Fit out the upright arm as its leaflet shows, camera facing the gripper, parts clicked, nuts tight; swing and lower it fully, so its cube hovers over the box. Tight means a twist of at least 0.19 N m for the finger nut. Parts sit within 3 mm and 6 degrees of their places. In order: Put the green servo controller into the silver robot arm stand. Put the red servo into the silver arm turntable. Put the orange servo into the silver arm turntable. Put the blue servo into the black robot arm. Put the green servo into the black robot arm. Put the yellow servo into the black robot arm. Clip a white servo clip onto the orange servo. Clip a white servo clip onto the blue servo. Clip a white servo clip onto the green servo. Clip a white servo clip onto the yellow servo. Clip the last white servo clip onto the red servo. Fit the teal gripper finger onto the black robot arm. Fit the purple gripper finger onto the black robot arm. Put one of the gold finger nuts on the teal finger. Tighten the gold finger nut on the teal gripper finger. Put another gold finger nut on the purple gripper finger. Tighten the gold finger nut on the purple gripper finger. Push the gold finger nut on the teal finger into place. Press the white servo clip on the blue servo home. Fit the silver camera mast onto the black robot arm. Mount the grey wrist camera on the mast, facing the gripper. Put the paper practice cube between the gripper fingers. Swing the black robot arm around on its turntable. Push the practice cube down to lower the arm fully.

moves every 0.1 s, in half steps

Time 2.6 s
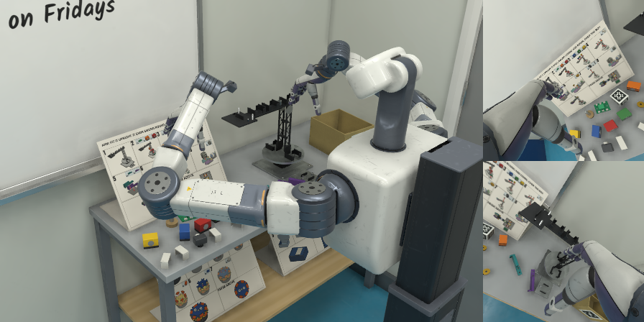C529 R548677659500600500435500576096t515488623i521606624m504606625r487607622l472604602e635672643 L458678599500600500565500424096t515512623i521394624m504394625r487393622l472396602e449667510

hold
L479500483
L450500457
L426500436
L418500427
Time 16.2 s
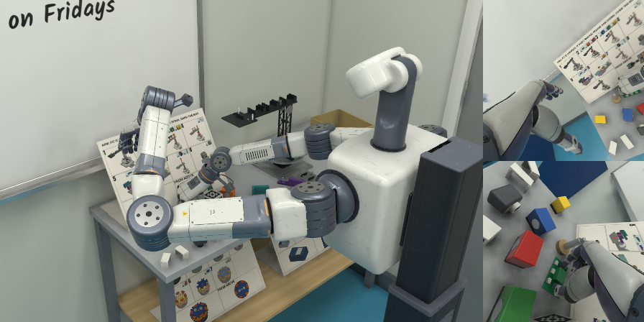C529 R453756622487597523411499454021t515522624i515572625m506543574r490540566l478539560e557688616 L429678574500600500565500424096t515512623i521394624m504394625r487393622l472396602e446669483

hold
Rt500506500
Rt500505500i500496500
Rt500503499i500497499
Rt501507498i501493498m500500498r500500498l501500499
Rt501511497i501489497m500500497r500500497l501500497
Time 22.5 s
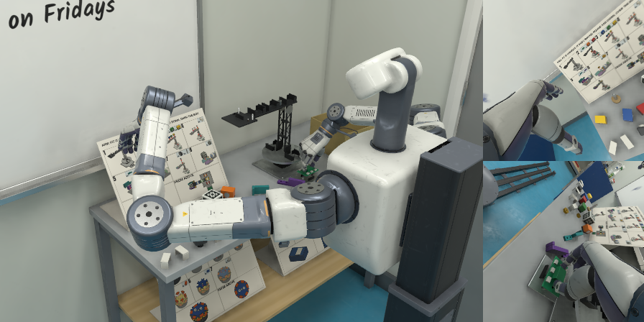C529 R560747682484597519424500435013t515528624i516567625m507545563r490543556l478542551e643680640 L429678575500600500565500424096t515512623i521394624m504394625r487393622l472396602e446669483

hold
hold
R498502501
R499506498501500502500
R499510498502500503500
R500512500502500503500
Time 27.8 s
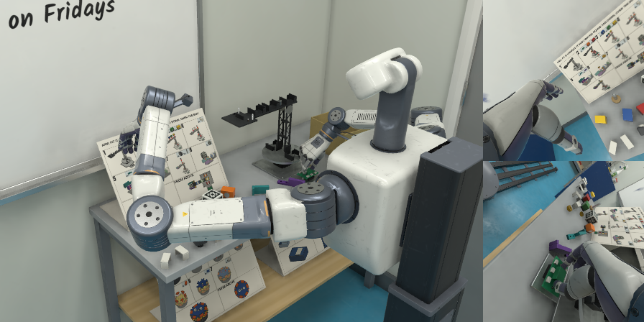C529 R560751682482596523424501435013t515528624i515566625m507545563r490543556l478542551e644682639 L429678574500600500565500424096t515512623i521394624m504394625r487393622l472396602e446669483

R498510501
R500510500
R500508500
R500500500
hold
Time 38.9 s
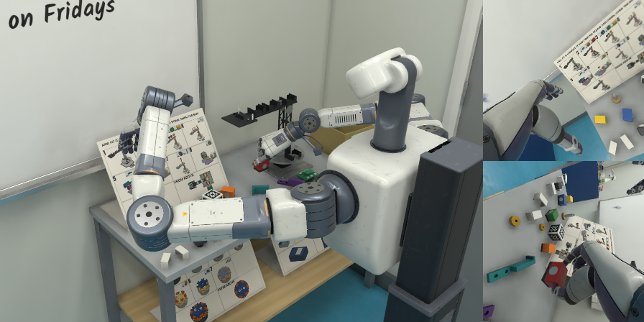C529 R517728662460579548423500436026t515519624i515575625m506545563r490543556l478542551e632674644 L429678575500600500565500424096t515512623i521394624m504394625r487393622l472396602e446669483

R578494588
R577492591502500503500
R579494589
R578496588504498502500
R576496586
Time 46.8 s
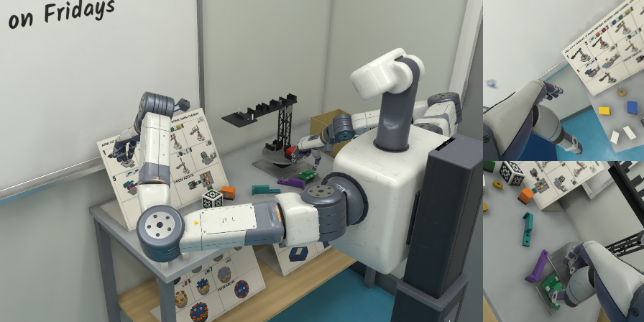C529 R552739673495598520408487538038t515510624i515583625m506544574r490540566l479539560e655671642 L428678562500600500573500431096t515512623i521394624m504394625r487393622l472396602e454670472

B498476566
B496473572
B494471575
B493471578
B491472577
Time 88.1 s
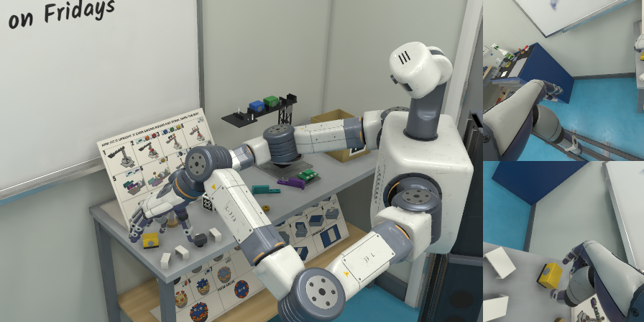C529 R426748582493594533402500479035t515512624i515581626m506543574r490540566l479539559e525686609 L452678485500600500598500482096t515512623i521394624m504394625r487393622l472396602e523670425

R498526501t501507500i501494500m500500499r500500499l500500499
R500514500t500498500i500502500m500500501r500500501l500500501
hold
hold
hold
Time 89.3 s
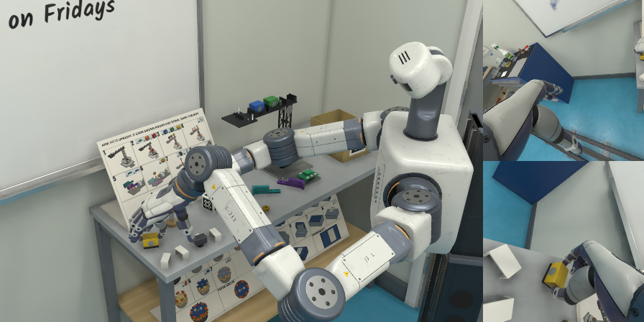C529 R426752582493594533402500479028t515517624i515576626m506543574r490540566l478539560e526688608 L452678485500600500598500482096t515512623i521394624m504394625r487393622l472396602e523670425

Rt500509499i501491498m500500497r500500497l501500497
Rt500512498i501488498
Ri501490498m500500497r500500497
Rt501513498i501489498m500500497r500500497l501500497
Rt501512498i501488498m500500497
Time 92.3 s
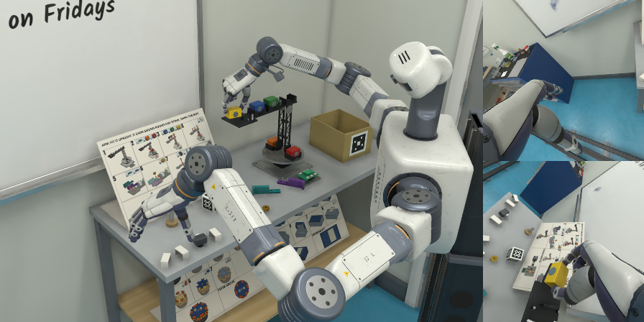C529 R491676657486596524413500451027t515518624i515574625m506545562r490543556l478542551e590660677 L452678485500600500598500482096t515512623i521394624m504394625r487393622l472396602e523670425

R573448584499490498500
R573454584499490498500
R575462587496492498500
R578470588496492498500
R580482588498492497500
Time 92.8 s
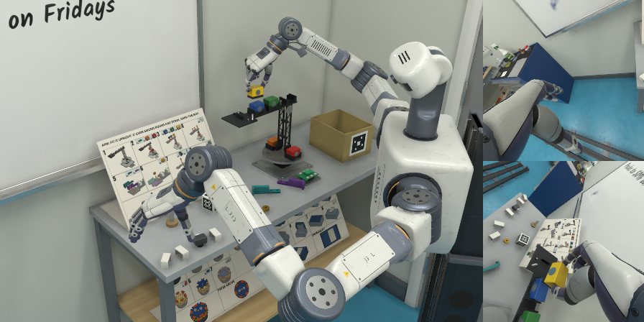C529 R510666678485597521417499444027t515518624i515574625m506545562r490543556l478542551e604660678 L452678485500600500598500482096t515512623i521394624m504394625r487393622l472396602e523670425

R580496588499490498500
R580510588498490497500
R582524587498492497500
R581530586498492497500
R579534582498492497500
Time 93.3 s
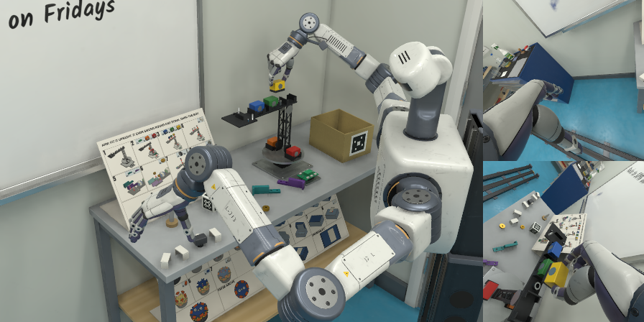C529 R530670699485597518422499438027t515518624i515574625m506545562r490543556l478542551e617662678 L452678485500600500598500482096t515512623i521394624m504394625r487393622l472396602e523670425

R568536573498492497500
R550540553
R530534531
R513520513502500499500
hold
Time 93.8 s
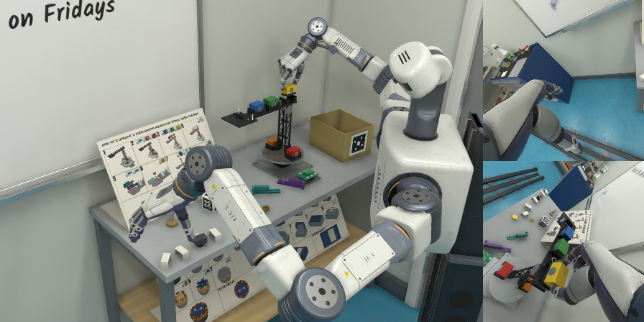C529 R540678709485597517423500436027t515518624i515574625m506545562r490543556l478542551e623663677 L452678485500600500598500482096t515512623i521394624m504394625r487393622l472396602e523670425

hold
hold
R500500500
R500504500501498502500
R501508497502498503500
R501510497502500503500
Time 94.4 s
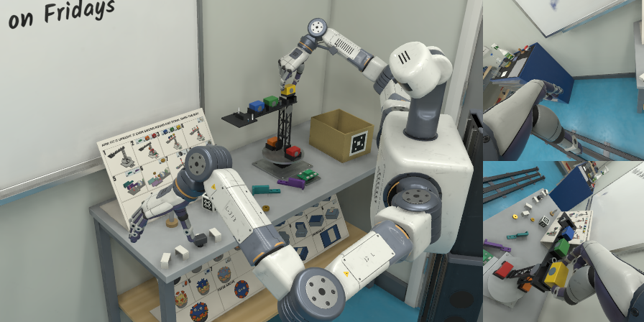C529 R539678709484597518424500435027t515518624i515574625m506545562r490543556l478542551e624663676 L452678485500600500598500482096t515512623i521394624m504394625r487393622l472396602e523670425

R501510497
R498510501
hold
R497504502
R498502501
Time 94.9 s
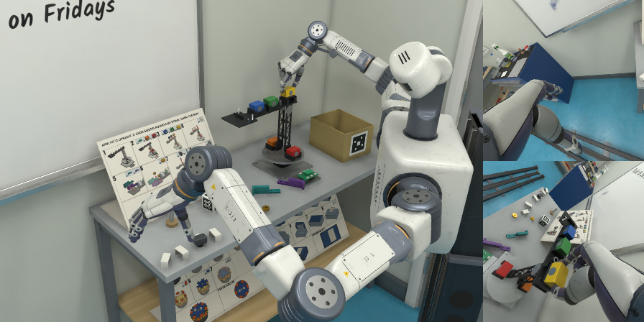C529 R539680709484597518424499435027t515518624i515574625m506545562r490543556l478542551e625663676 L452678485500600500598500482096t515512623i521394624m504394625r487393622l472396602e523670425

R502506499505500504500
R504510495510500508500e528506496
R506512494511500509500e534508494
R506512494511500509500e532508493
R504512495507500507500
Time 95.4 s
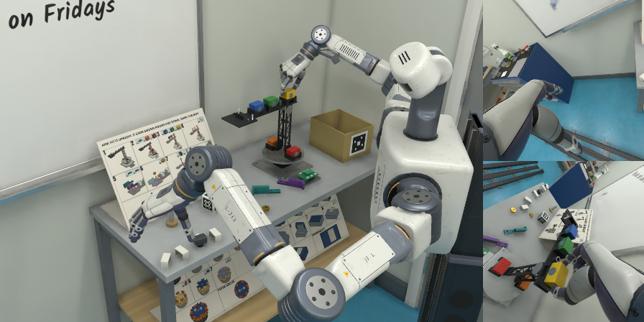C529 R540682708479594525424500435027t515518624i515574625m506545562r490543556l478542551e630664675 L452678485500600500598500482096t515512623i521394624m504394625r487393622l472396602e523670425

R502512496506500506500
R502510499
R502508499
R500506500
R500506500
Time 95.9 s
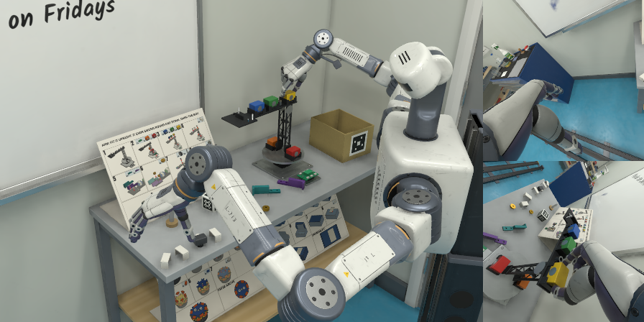C529 R540684708476593528424500435027t515518624i515574625m506545562r490543556l478542551e633664674 L452678485500600500598500482096t515512623i521394624m504394625r487393622l472396602e523670425

hold
hold
R500500500500500500500
hold
hold
hold
R500500500
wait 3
Rt502511499i501491499
R500502500t501504500i501496500
R500504500t500499500i500501500
Rt500497500i500503500
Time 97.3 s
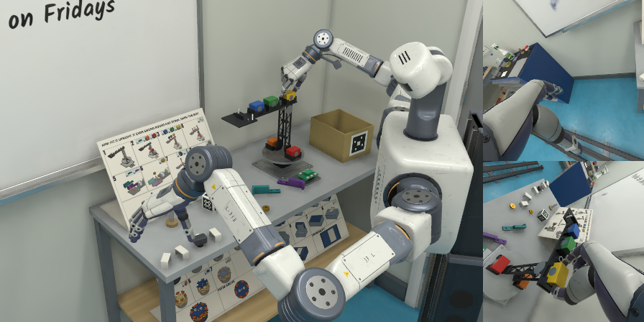C529 R540684708476593528424500435029t515517624i515575625m506545562r490543556l478542551e633664674 L452678485500600500598500482096t515512623i521394624m504394625r487393622l472396602e523670425

R500504500t500495500i500505500
Rt500495500i500506500m500499504r500500503l500499503
Rt500497500i500504500m500498507r500499504
Rm500499508r500497505l501498506
Rm500499507r500498505l500499504
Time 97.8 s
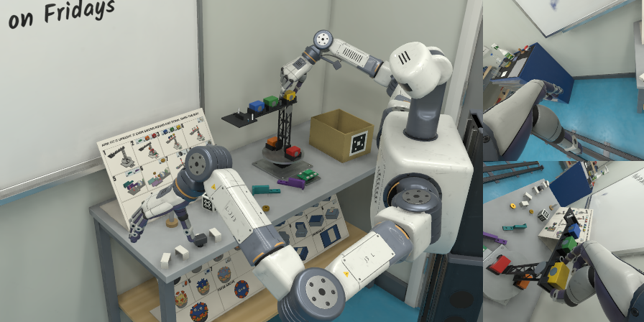C529 R540685708476593528424500435035t515512624i515581625m506544570r490541561l479540555e634664674 L452678485500600500598500482096t515512623i521394624m504394625r487393622l472396602e523670425

Rm500500505r500500504l500500503
Rr500501503l500500502
R499482496r500500502
R496462486497504499500m500500501r500500502
R485458459493514500500l500500501
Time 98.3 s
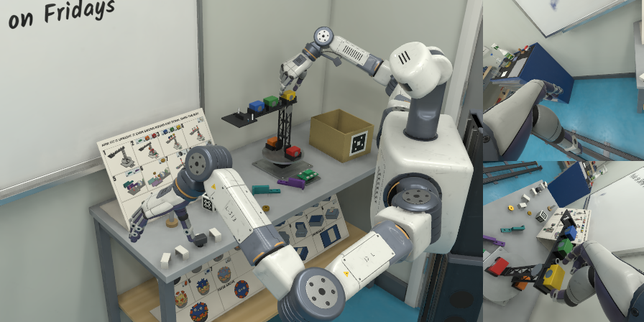C529 R540680706477593527422499437035t515512624i515581625m506543574r490541565l478540558e633664674 L452678485500600500598500482096t515512623i521394624m504394625r487393622l472396602e523670425

R474472428487524499500r500499501
R466492402484530498500r500499501
R461508394484532498500
R456520395486530500500l501499501
R450528399487526499500
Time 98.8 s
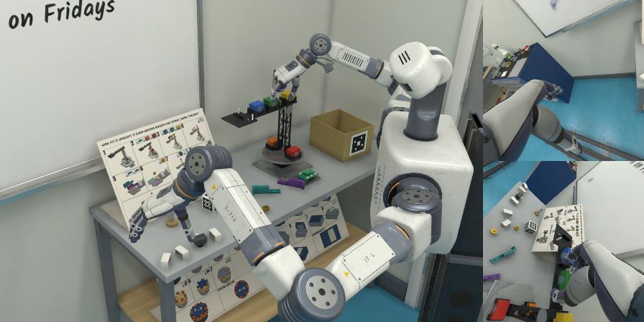C529 R530681682484596521409494459035t515512624i515581625m506543574r490540566l479539559e634663673 L452678485500600500598500482096t515512623i521394624m504394625r487393622l472396602e523670425

R446534401489522498500
R444536405490520499500
R440540406491516501500
R439542408493514500500
R436544411494514499500
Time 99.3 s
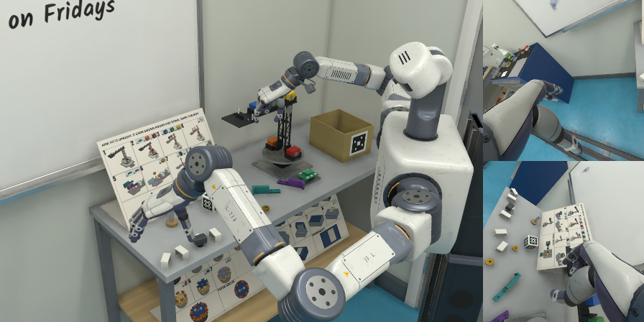C529 R516690659488598516404493473035t515512624i515581625m506543574r490540566l479539560e624663676 L452678485500600500598500482096t515512623i521394624m504394625r487393622l472396602e523670425

R436544411494514499500
R435546413494512499500
R435546413494510499500e402510505
R435548413496510498500e398510498 Le501496497
R435546413497510499500
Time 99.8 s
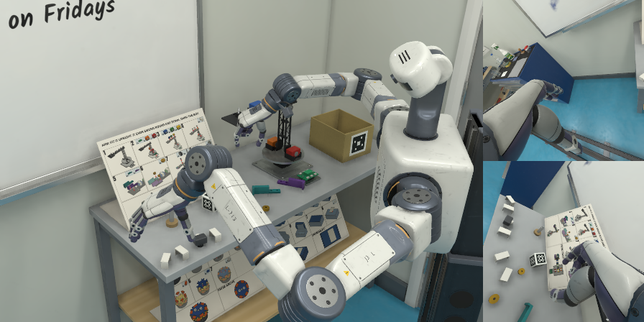C529 R500702637491599513402493483035t515512624i515581625m506543574r490540566l479539560e601665678 L452678485500600500598500482096t515512623i521394624m504394625r487393622l472396602e523669425

R434546414497510499500
R434546414496510501500
R434548414494510499500
R435548416494510499500
R436548415497510499500
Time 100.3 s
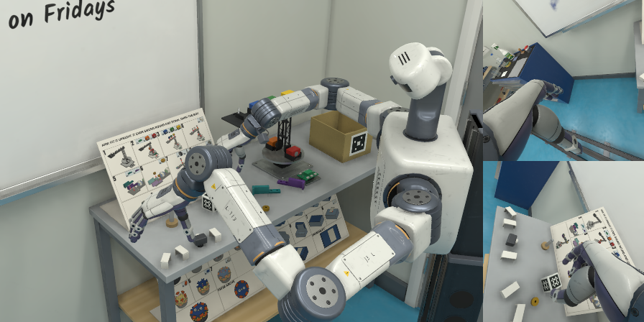C529 R483714616493599510401494492035t515512624i515581625m506543574r490540566l479539560e574671672 L452678485500600500598500482096t515512623i521394624m504394625r487393622l472396602e523669425

R435546413497510499500e399522445
R434546414497508499500
R434546414497508499500
R435550416496508501500
R435548416496510501500
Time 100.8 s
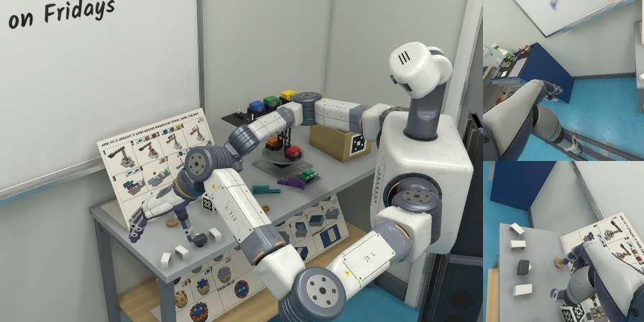C529 R467726595495600508400495500035t515512624i515581625m506543574r490540566l479539560e551678656 L452678485500600500598500482096t515512623i521394624m504394625r487393622l472396602e523669425

R435548416496508501500e430528419
R434548414497508499500e432524413 Le498506504
R434548414497508499500e439524408
R434548414496508501500e446526404
R433548417496508501500e451524398
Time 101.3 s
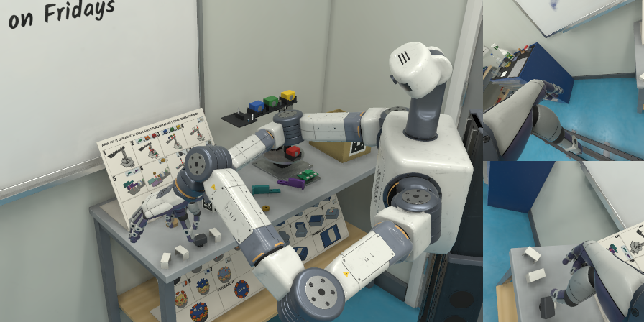C529 R450738573497600505400496507035t515512624i515581625m506543574r490540566l479539560e534684634 L452678485500600500598500482096t515512623i521394624m504394625r487393622l472396602e523670425

R434546419496508501500e458522393
R447544432498506501500
R462542451498504501500
R479528476
R490512492
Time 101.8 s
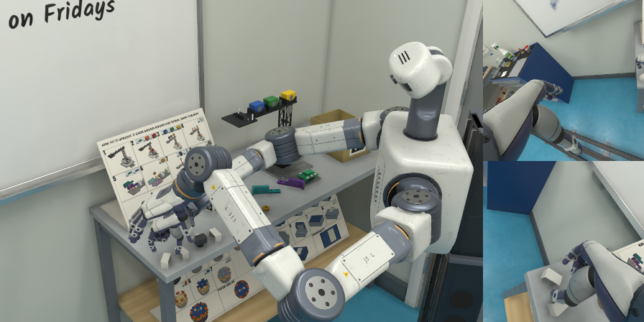C529 R440747560497600503401497511035t515512624i515581625m506543574r490540566l479539560e527689613 L452678485500600500598500482096t515512623i521394624m504394625r487393622l472396602e523670425

hold
hold
hold
R500506500t500510500i500490500
R500512500t500512500i500488500
R500516500t500511500
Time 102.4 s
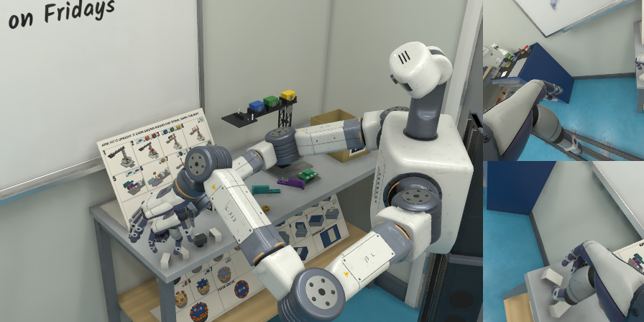C529 R440748560497600503401497511025t515519624i515574626m506543574r490540566l479539560e527690613 L452678485500600500598500482096t515512623i521394624m504394625r487393622l472396602e523670425

R500516500t501504499i501496499m500500499r500500499l500500499
R502516499t500502500i500498500m500501500r500501500l500501500
R502516499t500501500i500496500m500501500l500501500
R500516500t500505499i500492499m500500498r500501498l500500499
R500514500t500501500i500498500m500500501r499500500l500499500
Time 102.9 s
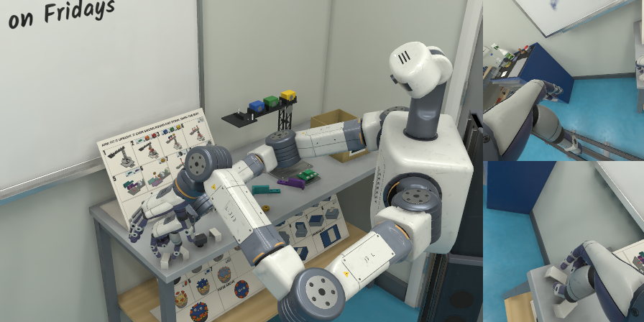C529 R440752560497600503401497511016t515525624i515566625m506544573r490541566l479540559e528692612 L452678485500600500598500482096t515512623i521394624m504394625r487393622l472396602e523670425

R500510500i500502500r500499500
R500504500l500500501
hold
hold
Rt500505500i500496500
hold
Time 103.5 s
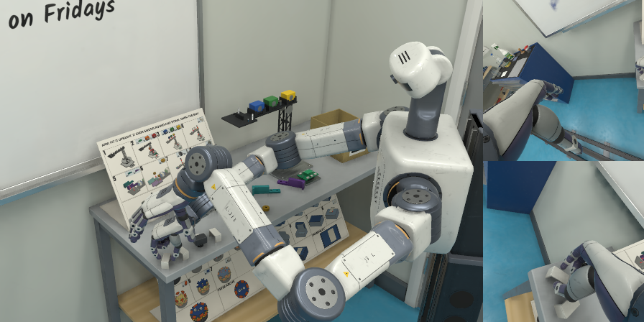C529 R440753560497600503401496511013t515527624i515567625m506544575r490540566l478539560e528693612 L452678485500600500598500482096t515512623i521394624m504394625r487393622l472396602e523670425

Rt500505500i500496500
Rt500504500i500495500
Rt500501500
Rt500503499i500497499m500500499
Rt501507498i501493498m500500497r500501498l501500498
Rt501512497i501490497r500500497
Rt501511497i502490497m500500497l501500497
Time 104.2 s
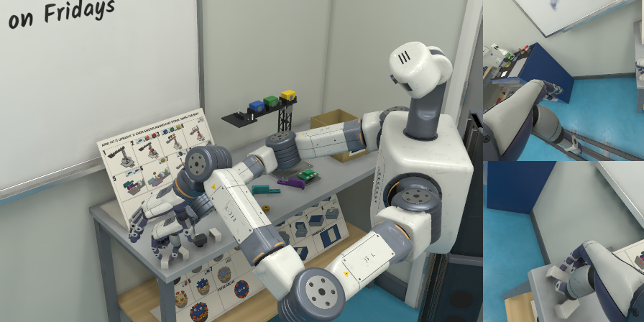C529 R440753560497600503401496511008t515530624i515563625m507544572r490540564l479539558e528693612 L452678485500600500598500482096t515512623i521394624m504394625r487393622l472396602e523670425

Rt501512497i502489497m500500497r500500497l501500497
Rm500500497r500500497
Rm500500497r500500497l500500498
R500490500m500500497r500500497l500500498
R501474504
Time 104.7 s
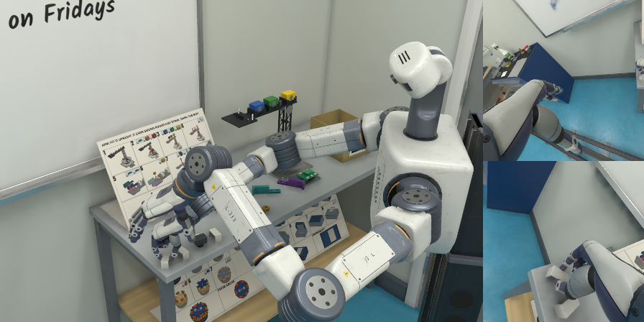C529 R440753560497600503401497511008t515531624i516563625m507544568r491540560l479539555e528692612 L452678485500600500598500482096t515512623i521394624m504394625r487393622l472396602e523670425

R502454521m500500497r500501497l500501498
R505438544e503466551
R510430570m500500497l500501498e509458571
R513432588501498497500
R515434598m500501498r499501499l500501499
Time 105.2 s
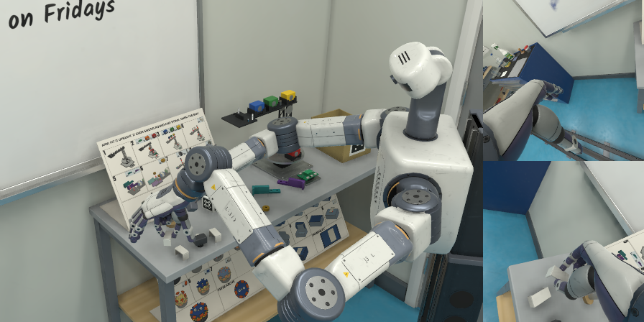C529 R442739573497600503401497511008t515531624i516563625m507544564r491541557l479540552e530685625 L452678485500600500598500482096t515512623i521394624m504394625r487393622l472396602e523670425

R514436601501498497500
R515436603
R515436603501498497500m500500499r500502499l500501499
R514436601501498497500e539464566
R514438601502498496500e540462560
